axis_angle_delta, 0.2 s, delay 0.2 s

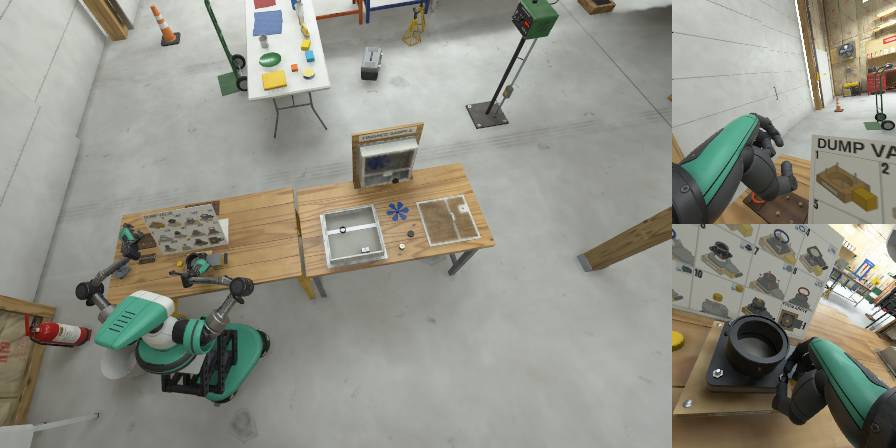R 455 -28 67, 10 16 -98, 99 -15 8, 6, tips 18 32 107, 18 62 107, 7 43 74, -10 40 66, -21 39 60. L 595 324 271, 66 18 -73, -38 -75 -54, 13, tips 17 -27 106, 17 -67 108, 7 -44 74, -10 -40 66, -21 -39 60. Base. Camera -25 -989 1757, 44 10 -89, 10 -99 -7

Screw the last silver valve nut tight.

right position: 0.0 0.1 -0.6; gripper: 0.6; thumb: 0.1 0.0 0.0; index: 0.0 0.0 0.0; middle: 0.0 0.0 0.0; ring: 0.0 0.0 0.0; little: 0.0 0.0 0.0
left position: 0.0 0.0 0.0; gripper: 1.3; thumb: 0.0 0.0 0.1; index: -0.1 0.0 0.0; middle: 0.0 0.0 0.0; ring: 0.0 0.0 0.0; little: 0.0 0.0 0.0
